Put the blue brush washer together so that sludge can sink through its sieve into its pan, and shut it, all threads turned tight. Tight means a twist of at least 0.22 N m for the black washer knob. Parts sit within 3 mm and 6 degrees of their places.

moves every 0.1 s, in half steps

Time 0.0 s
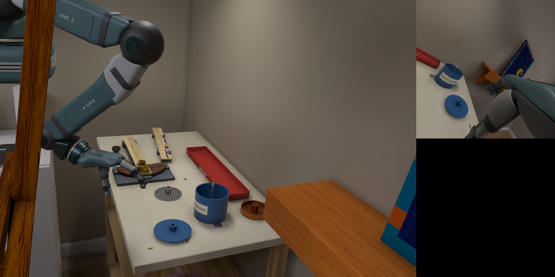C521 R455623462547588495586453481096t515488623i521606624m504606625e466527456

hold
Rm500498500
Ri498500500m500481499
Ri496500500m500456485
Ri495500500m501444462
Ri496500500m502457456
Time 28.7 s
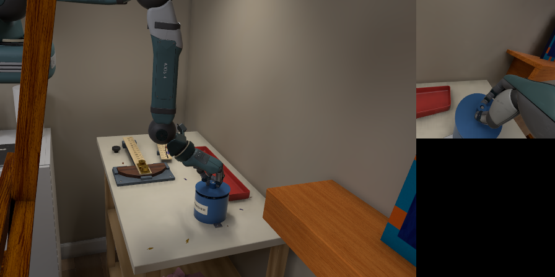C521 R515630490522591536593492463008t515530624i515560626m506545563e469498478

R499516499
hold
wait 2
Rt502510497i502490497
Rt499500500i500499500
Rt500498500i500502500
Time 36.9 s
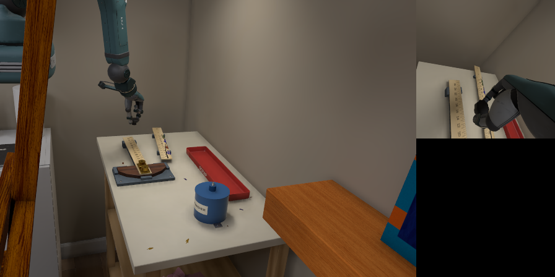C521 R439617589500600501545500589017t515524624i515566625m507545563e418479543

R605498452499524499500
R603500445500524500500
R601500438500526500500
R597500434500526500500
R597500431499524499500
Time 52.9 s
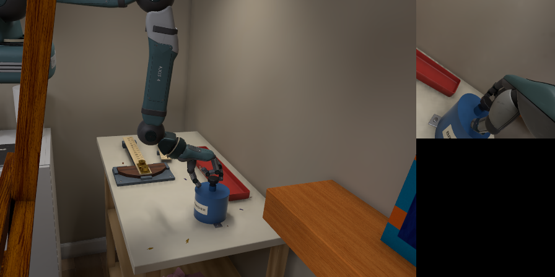C521 R512628491532595504594467513034t515515624i515584626m506543574e469500482

R508494494498502514500
R508492500498500520500i500497500
R511492499497500524500i501496500
R515490498496500529500
R514490499497500530500
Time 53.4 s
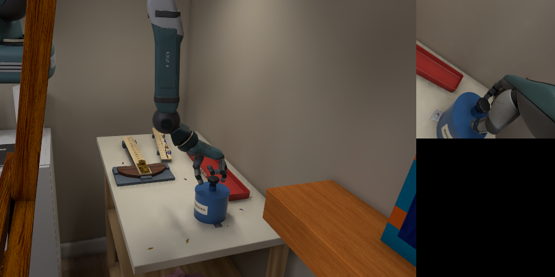C521 R514626490512599501598488513032t515514624i515580626m506543574e467491481

R511490502497500527500
R510492501498500520500
R506496500498500511500
hold
R499500499500500500500
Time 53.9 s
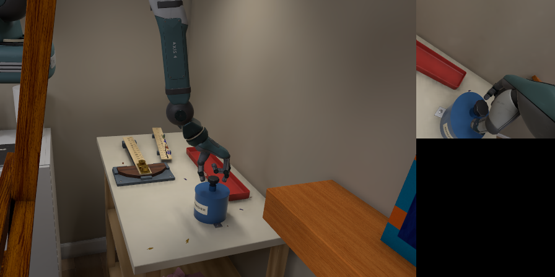C521 R515625490500600500599500513032t515514624i515580626m506543574e466487481

hold
hold
R500500500t500504500i501494500
hold
Rt500504500
Rt500504500i500494500
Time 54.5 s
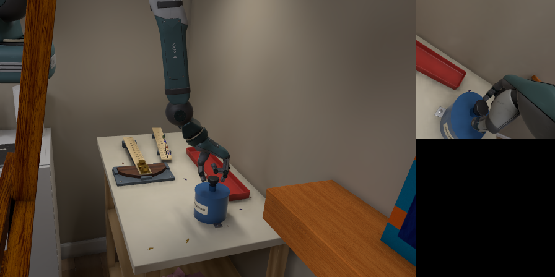C521 R515625490500600500599500513026t515518624i516575626m506543574e466487481

Rt500504500i500494500
Rt500504500i500494500
Rt500504500i500494500
Rt499504500i499499499
Rt499504500
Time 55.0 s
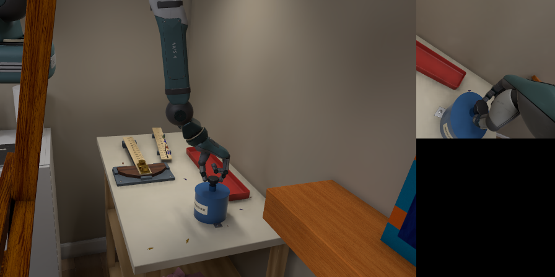C521 R515625490500600500599500513018t515523624i515569626m506543574e466487481

Rt500504500
Rt500501500i500497500
Rt501505499i501491499m500500499
Rt501510497i502486497m501500497
Rt501512497i502485496
Rt501513497i502485496m500500497
Rm500500497
Rm500500497
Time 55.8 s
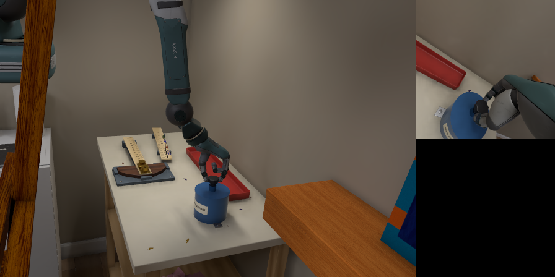C521 R515625490500600500599500513015t515526624i515568625m506543570e466487481

Rm500500497
hold
Rm500500497
hold
hold
Rm500501498
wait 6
Rt501508498i501492498m500500501
Rt500497500i500503500m500500502
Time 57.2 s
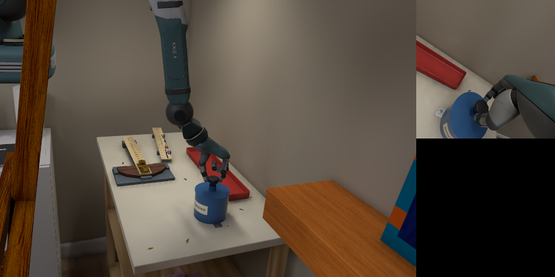C521 R515625490500600500599500513016t515526624i515568625m506544564e466487481

Rt498495500i501505500m500500503
Rt492497500i507503500m500500503
Rt486501500i514498500m500500503
Rt483507500i517493500
Rt487509500i512491500m500500502
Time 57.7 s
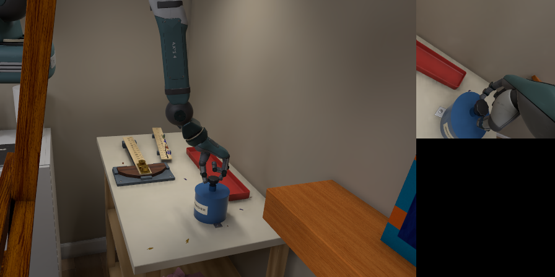C521 R515625490500600500599500513018t502524624i528570626m506544568e466487481

Rt497511500i504490499
Rt506513500i495487498
Rt512515498i492486496m500500501
Rt512509500i492489497
Rt513508499
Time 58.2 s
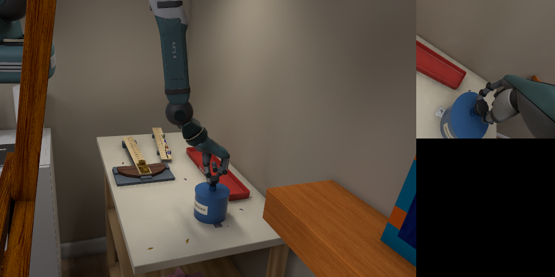C521 R515625490500600500599500513004t500533625i532561625m506544570e466487481

Ri492490496
Rt513509498i492490496
Rt513510497i491490496m500500501
Rt514511496i491489495
Rt514513495i492488495
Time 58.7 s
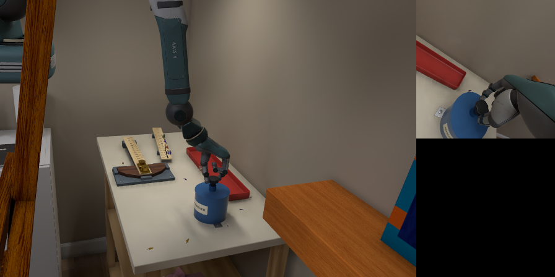C521 R515625491500600500599500513013t507527625i523567626m506544570e466487481

Rt512514495i494486495
Rt510515495i497486496
Rt504499500i497501500
Rt502496500i499504500
Rt501495500i499504500
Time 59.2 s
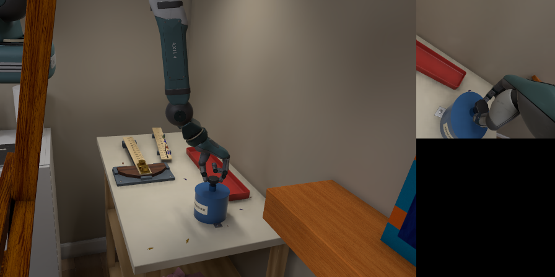C521 R515625490500600500599500513017t516525624i515569625m506544571e466487481

Rt496497500i504503500
Rt488500500i512499500
Rt481506500i517494500
Rt482509500i516491500
Rt491510500i508491500
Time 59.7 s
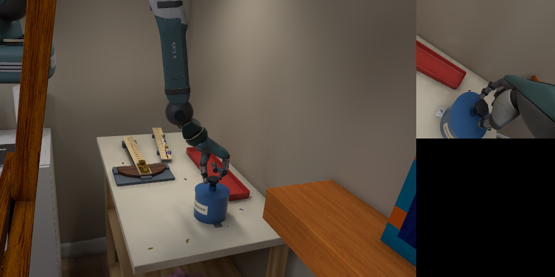C521 R515625490500600500599500513016t499525625i531568626m506544571e466487481

Rt503513499i499489498
Rt511515499i493486497
Rt513510500i492488497
Rt512508500
Rt512507499i492490496
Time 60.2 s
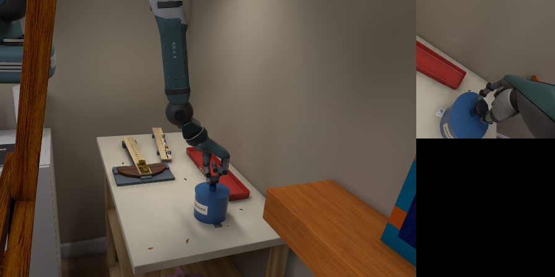C521 R515625491500600500599500513006t501532625i531562626m506544571e466487481

Rt512509498i492490496
Rt513510497i491490495
Rt514511496i491489495
Rt514512496i492488496
Rt513514496i493487496
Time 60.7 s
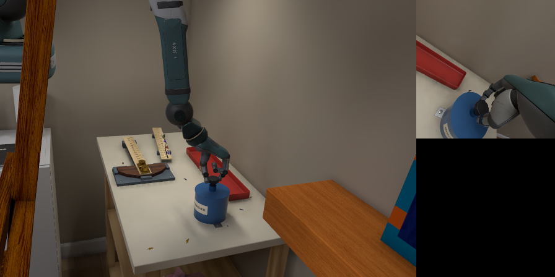C521 R515625491500600500599500513014t507527625i522567626m506544571e466487481

Rt511515495
Rt505500500i496500500
Rt503498499i499502500
Rt502495500i499504500
Rt499496499i502503499
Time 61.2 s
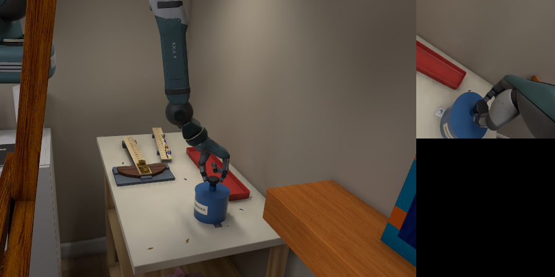C521 R515625491500600500599500513019t517524624i515571626m506544571e466487481

Rt491498500i508501500
Rt483504500i515497500
Rt481509500i517492500
Rt487510500i512491500
Rt498511500i503489499
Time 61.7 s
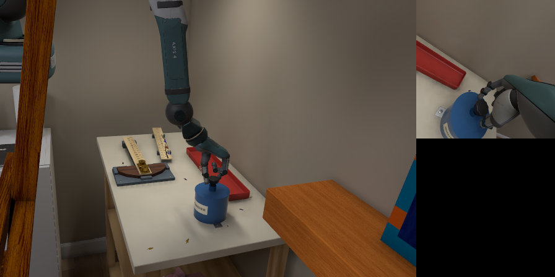C521 R515625490500600500599500513013t497527625i533566626m506544571e466487481

Rt508514499i495487497
Rt512515498i492486496
Rt512509500i492489497
Rt512507499
Rt513508498i492490496
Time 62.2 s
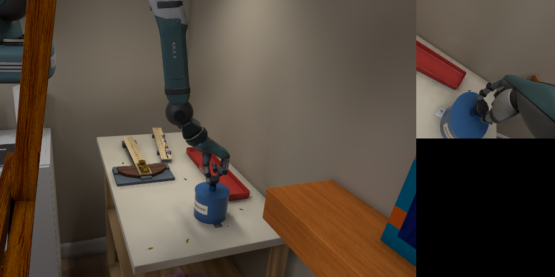C521 R515625491500600500599500513006t501532625i531562626m506544571e466487481

Rt513509497i491490495
Rt514510497i491490495
Rt514512496i491489495
Rt513513496i492488496
Rt512515496
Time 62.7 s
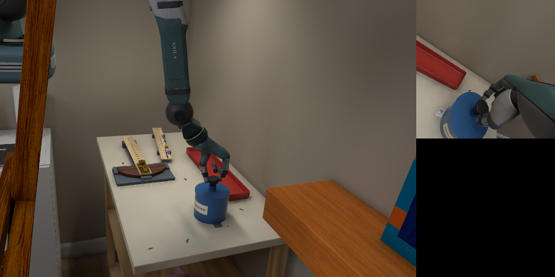C521 R515625491500600500599500513015t511526625i520568625m506544571e466487481

hold
Rt503499499i497501500
Rt502496499i498504500
Rt500495499i499504500
Rt494497500i505502500
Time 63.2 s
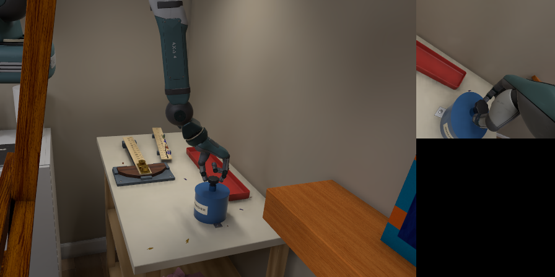C521 R515625491500600500599500513020t517523624i514571625m507544571e466487481

Rt486501500i513499500
Rt481507500i518494500
Rt484509500i516492500
Rt494511500i507490499
Rt504513500i497487498
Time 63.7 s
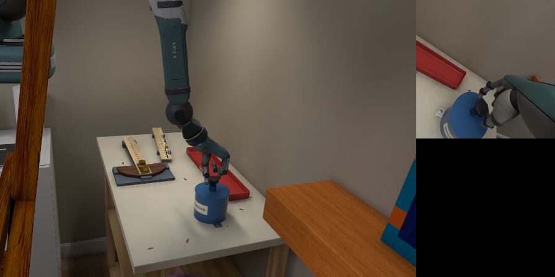C521 R515625490500600500599500513011t496529624i534565625m506544571e466487481

Rt511515499i491485496
Rt513509500i492489497
hold
Rt513508499i493490497
Rt513509498i492490496
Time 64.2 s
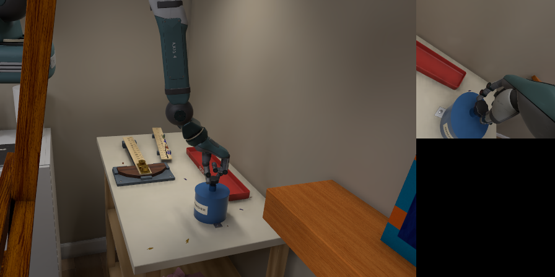C521 R515625491500600500599500513007t501531625i530562626m506544571e466487481

Rt514510497i491490496
Rt514511496i491489495
Rt514513495i492488495
Rt512514495i493487495
Rt511515496i496486496
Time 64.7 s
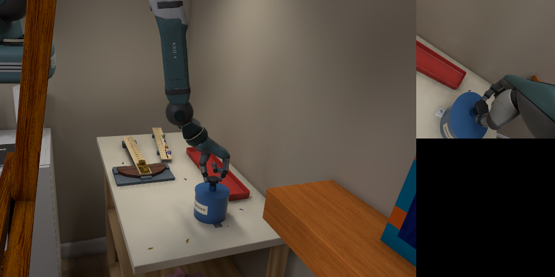C521 R515625490500600500599500513015t513526625i518568625m506544571e466487481

Rt504500500i496500500
Rt502497500i498503500
Rt501495500i499504500
Rt498497500i503503500
Rt490499500i510500500
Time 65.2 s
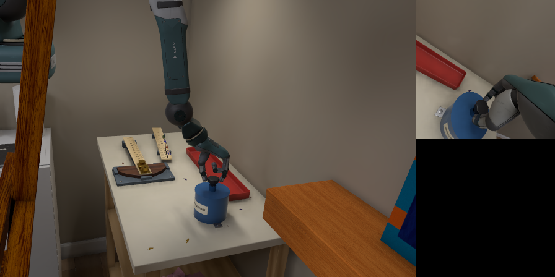C521 R515625491500600500599500513021t516522625i515572625m506544571e466487481

Rt482505500i516496500
Rt481509500i517492500
Rt489510499i510491499
Rt501512499i501489498
Rt509514499i493486497
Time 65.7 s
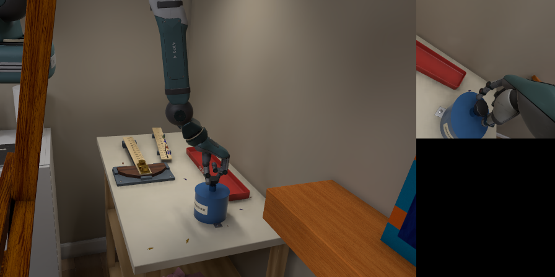C521 R515625490500600500599500513007t497531624i533563625m506544571e466487481

Rt511514499i491486497
Rt512508500i493489497
Rt512508499i493490496
Rt514508499i493490496
Rt514509498i491490496
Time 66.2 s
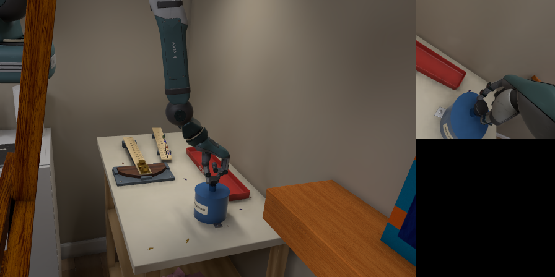C521 R515625491500600500599500513008t501531625i530563625m506544571e466487481

Rt515510497i491490496
Rt515512496i491489495
Rt515513496i493487496
Ri494486496
Rt511515496
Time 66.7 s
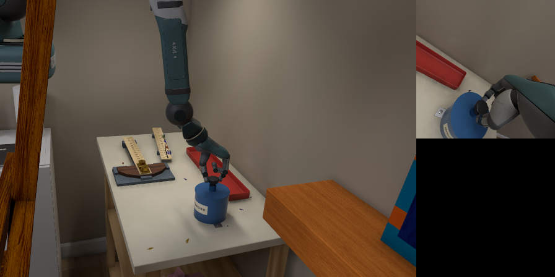C521 R515625491500600500599500513015t511526625i518568626m506544571e466487481

Rt507498500i497502500
Rt506495500i499504500
Rt504495500i500504500
Rt494498500i506502500
Rt485503500i514497500
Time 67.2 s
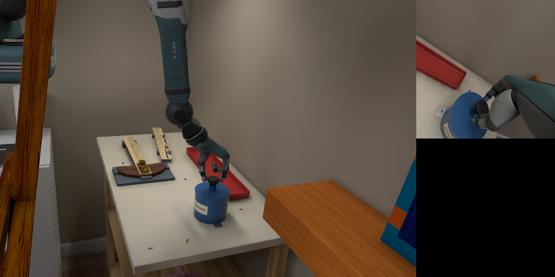C521 R515625491500600500599500513022t515521625i516572626m506544571e466487481

Rt481508500i518493500
Rt486510499i514491499
Rt496511500i505490499
Rt506513499i495487497
Rt511514499i491486497
